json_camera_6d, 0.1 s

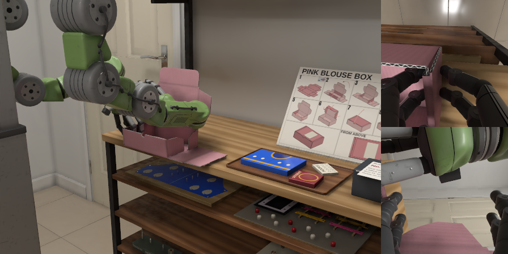R -170 -93 1577, -75 -21 63, 1 -95 -30, 126, tips 19 -69 148, 18 74 146, -18 73 146, -18 -70 149. L -218 29 1568, 22 92 32, -73 -6 68, 8, tips 18 0 145, 18 -23 144, -18 -25 146, -18 0 144. Base. Camera 1266, -1 -96 -28
{"right": {"position": [-0.170, -0.093, 1.577], "rotation": [-0.661, 0.223, -0.716, 0.008, -0.953, -0.304], "gripper": 0.126, "thumb": [0.019, -0.069, 0.148], "index": [0.018, 0.074, 0.146], "middle": [-0.018, 0.073, 0.146], "ring": [-0.018, -0.070, 0.149]}, "left": {"position": [-0.218, 0.029, 1.568], "rotation": [-0.644, 0.388, -0.660, -0.732, -0.061, 0.679], "gripper": 0.008, "thumb": [0.018, 0.000, 0.145], "index": [0.018, -0.023, 0.144], "middle": [-0.018, -0.025, 0.146], "ring": [-0.018, 0.000, 0.144]}, "base": [0.000, 0.000, 0.000]}

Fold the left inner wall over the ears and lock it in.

{"right": {"position": [-0.172, -0.078, 1.580], "rotation": [-0.659, 0.222, -0.719, 0.006, -0.954, -0.300], "gripper": 0.126, "thumb": [0.018, -0.092, 0.137], "index": [0.018, 0.074, 0.146], "middle": [-0.018, 0.074, 0.146], "ring": [-0.018, -0.094, 0.136]}, "left": {"position": [-0.217, 0.029, 1.568], "rotation": [-0.645, 0.384, -0.660, -0.731, -0.060, 0.680], "gripper": 0.004, "thumb": [0.018, -0.003, 0.145], "index": [0.018, -0.023, 0.145], "middle": [-0.018, -0.019, 0.144], "ring": [-0.018, -0.003, 0.144]}, "base": [0.000, 0.000, 0.000]}
